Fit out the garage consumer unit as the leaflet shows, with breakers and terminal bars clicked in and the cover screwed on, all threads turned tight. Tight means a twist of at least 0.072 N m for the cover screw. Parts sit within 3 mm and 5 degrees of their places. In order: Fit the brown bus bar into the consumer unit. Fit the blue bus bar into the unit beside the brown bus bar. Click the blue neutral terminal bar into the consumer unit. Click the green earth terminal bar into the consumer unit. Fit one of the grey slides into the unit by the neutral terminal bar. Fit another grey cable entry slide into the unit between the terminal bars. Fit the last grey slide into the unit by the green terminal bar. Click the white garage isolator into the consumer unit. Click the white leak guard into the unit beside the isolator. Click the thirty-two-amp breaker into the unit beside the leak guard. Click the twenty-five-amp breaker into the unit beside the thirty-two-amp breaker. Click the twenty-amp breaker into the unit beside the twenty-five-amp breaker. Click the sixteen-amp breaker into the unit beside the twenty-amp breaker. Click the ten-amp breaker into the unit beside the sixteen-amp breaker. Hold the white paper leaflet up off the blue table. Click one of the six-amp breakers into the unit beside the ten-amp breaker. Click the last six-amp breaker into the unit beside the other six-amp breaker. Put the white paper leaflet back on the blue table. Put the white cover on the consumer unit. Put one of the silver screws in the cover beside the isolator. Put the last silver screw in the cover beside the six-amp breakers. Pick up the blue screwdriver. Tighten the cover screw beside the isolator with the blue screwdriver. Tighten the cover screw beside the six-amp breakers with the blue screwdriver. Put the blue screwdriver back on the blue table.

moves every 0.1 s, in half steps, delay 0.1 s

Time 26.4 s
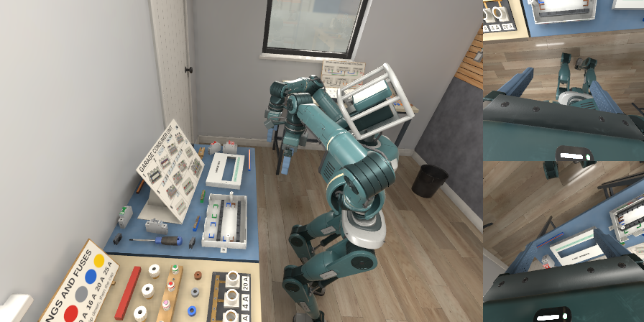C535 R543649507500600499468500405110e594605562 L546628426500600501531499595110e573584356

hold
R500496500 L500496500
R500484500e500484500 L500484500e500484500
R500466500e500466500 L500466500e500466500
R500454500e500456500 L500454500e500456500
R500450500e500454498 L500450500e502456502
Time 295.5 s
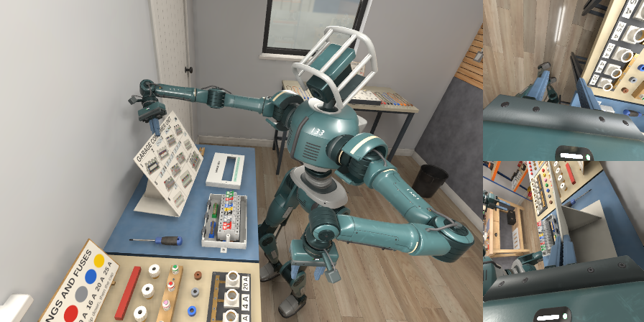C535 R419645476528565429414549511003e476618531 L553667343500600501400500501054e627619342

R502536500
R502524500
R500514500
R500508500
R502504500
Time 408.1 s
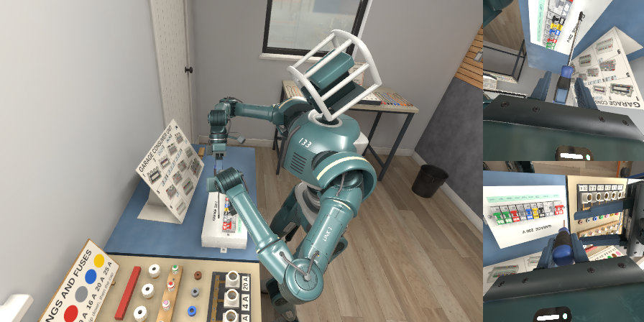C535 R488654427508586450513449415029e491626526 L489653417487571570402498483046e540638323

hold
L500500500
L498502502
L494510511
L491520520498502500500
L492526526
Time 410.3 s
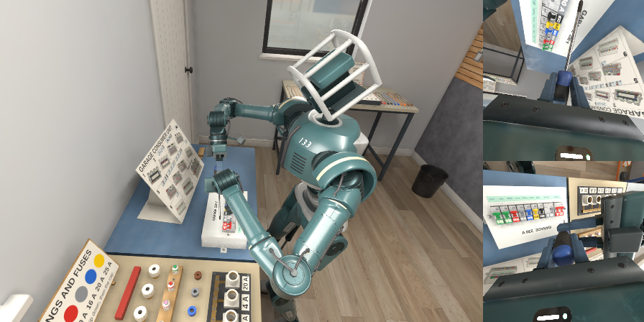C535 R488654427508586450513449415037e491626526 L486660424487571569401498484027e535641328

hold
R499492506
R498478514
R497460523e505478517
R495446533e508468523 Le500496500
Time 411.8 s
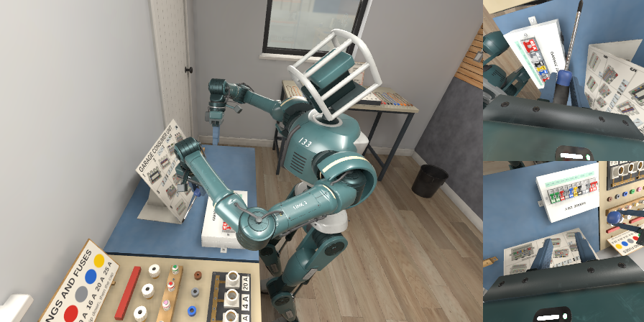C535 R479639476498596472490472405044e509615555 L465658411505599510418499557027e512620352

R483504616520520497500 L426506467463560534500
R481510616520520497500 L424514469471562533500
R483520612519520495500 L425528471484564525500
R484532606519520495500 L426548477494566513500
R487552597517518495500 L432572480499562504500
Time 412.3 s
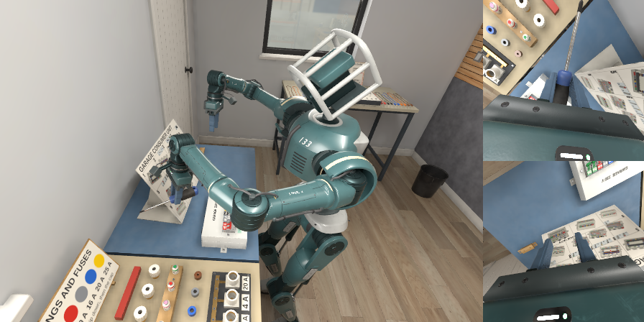C535 R475644508498599490471490405044e523616565 L445664403481598493465500594027e510618356

R488572583515514494500 L443592484500554502500
R491580562512510496500 L456606489502542502500
R493580535508506499500 L469616493502528502500
R497568519504504499500 L481614495500518502500
R499548506 L490598500500510502500
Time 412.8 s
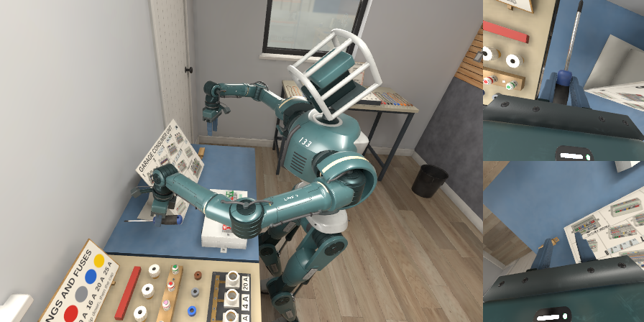C535 R473663522501600499463500407044e530620569 L434689400479598500498500600027e509631361

R500528502 L496578501
R500512500 L498554500500502502500
L500532500
hold
hold
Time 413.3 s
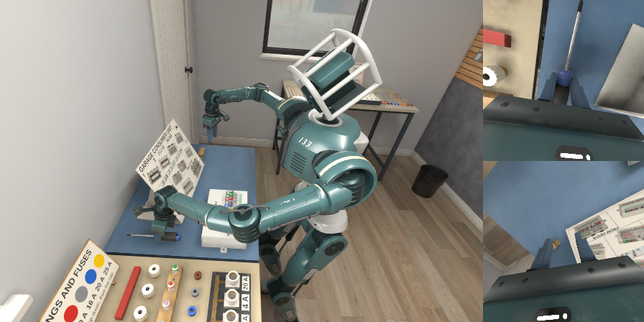C535 R472668523501600500462500407044e531621569 L433705400478597501502500600027e510638364

L500498500
hold
L500506500
L500520502
L500526502
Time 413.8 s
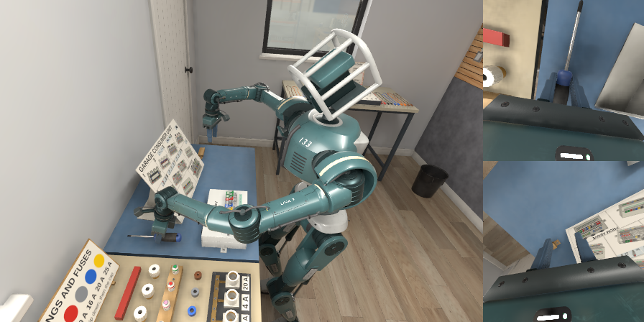C535 R472668523501600499462500407044e531621569 L433707400478597501502500600027e510638364

L500522502
L500516500
L500510500
L500506500
hold
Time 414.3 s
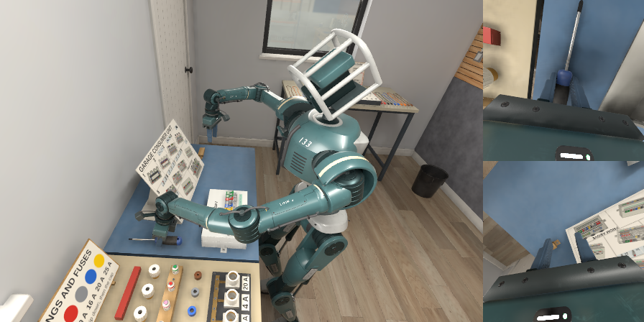C535 R473668523500600499462500407044e531621569 L433711400478597501502500600027e510640366

hold
L500502500500502500515
hold
hold
hold
hold
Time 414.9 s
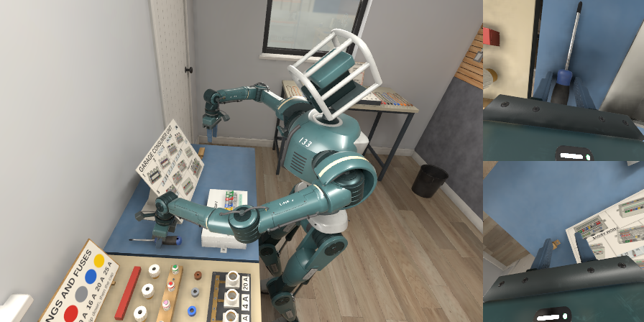C535 R472668523501600499462500407044e531621569 L433712400478598501503500600042e510640366

hold
L500494498
L500482498
L502464500
L502446500
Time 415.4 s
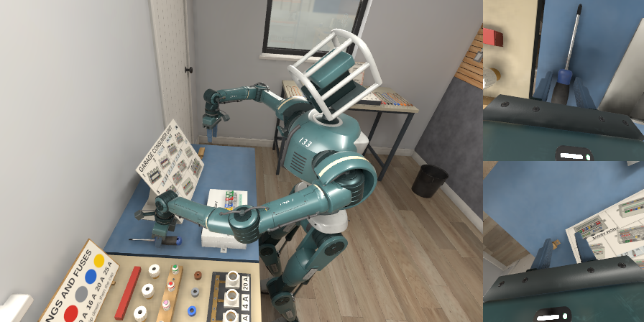C535 R472668523501600499462500407044e531621569 L433707400478597501503500600042e510638364

L502430500500500500540
L502414500500498500540
L504406499500498500540
L508406501500500498540
L514418502500500498540
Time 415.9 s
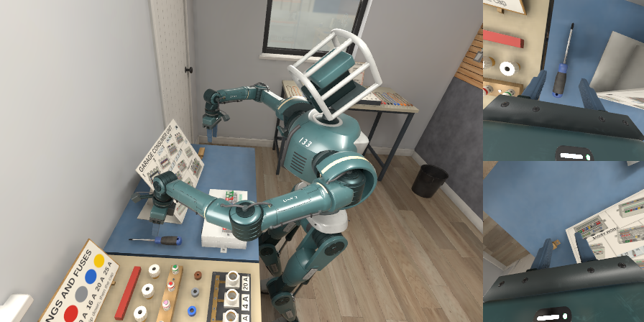C535 R472668523501600499462500407044e531621569 L435682400478598501502500600077e509627359

L523434503500500500537
L527458502
L529482504
L523498503
L510502502
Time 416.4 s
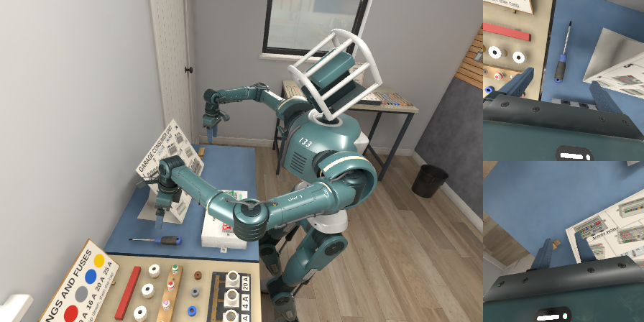C535 R473668523501600499462500407044e531621569 L441674401478597501502500600110e511622353

hold
hold
hold
hold
hold
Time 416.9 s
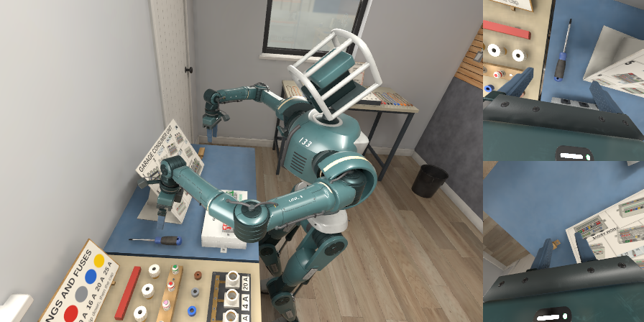C535 R472668523501600499462500407044e531621569 L441674401478597501502500600110e511622353

hold
hold
hold
hold
hold
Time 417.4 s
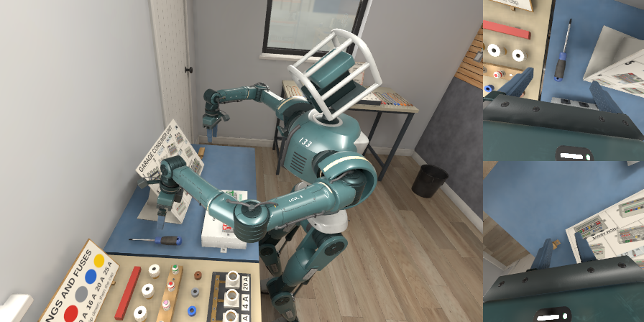C535 R472668523501600499462500407044e531621569 L441674401478597501502500600110e511622353

done
